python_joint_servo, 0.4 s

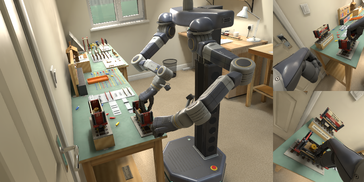R joints -24 58 -80 76 15 -96 95, 400 181 91, 8 -2 -100, 100 -2 9, 1, tips 15 37 125, 24 53 126, 7 54 126, -11 43 56, -22 42 51. L joints 89 76 -96 61 135 -72 -68, 432 469 145, 2 -39 -92, -84 49 -23, 0, tips 21 -44 81, 17 -48 125, 6 -44 74, -10 -40 66, -22 -39 60. Torso joints 615. Base. Camera 692 1175 719, -22 -87 -43, -95 29 -11
right.servo_j([-0.412, 1.014, -1.405, 1.329, 0.265, -1.680, 1.656])
right.gripper.move(0.001)
right.move_thumb(0.015, 0.037, 0.125)
right.move_index(0.024, 0.053, 0.126)
right.move_middle(0.007, 0.054, 0.126)
right.move_ring(-0.011, 0.043, 0.056)
right.move_little(-0.022, 0.042, 0.051)
left.servo_j([1.548, 1.328, -1.672, 1.058, 2.362, -1.251, -1.185])
left.gripper.move(0.000)
left.move_thumb(0.021, -0.044, 0.081)
left.move_index(0.017, -0.048, 0.125)
left.move_middle(0.006, -0.044, 0.074)
left.move_ring(-0.010, -0.040, 0.066)
left.move_little(-0.022, -0.039, 0.060)
torso.move(0.615)
base.move(0.000, 0.000, 0.000)

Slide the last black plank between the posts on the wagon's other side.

right.servo_j([-0.412, 1.014, -1.405, 1.328, 0.265, -1.679, 1.656])
right.gripper.move(0.017)
right.move_thumb(0.015, 0.030, 0.125)
right.move_index(0.024, 0.063, 0.126)
right.move_middle(0.006, 0.063, 0.126)
right.move_ring(-0.011, 0.041, 0.060)
right.move_little(-0.022, 0.040, 0.053)
